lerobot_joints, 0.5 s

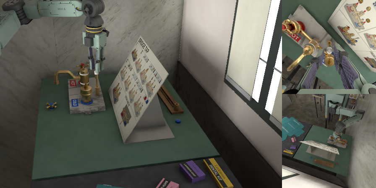R joints -78 101 77 114 -105 -97 98, 634 149 921, 0 0 -100, 70 -72 0, 26. Torso joints 620. Base. Camera 503 -1125 1456, 22 86 -46, 97 -24 2
{"j1.pos": -78.4, "j2.pos": 100.5, "j3.pos": 77.2, "j4.pos": 113.8, "j5.pos": -104.9, "j6.pos": -97.3, "j7.pos": 98.3, "grip.pos": 22, "t1.pos": 620.2, "forward.pos": 0.0, "left.pos": 0.0, "turn_left.pos": 0.0}

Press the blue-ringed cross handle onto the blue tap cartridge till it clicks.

{"j1.pos": -78.2, "j2.pos": 102.6, "j3.pos": 75.1, "j4.pos": 112.3, "j5.pos": -107.5, "j6.pos": -98.6, "j7.pos": 98.8, "grip.pos": 22, "t1.pos": 620.1, "forward.pos": 0.1, "left.pos": 0.0, "turn_left.pos": 0.0}
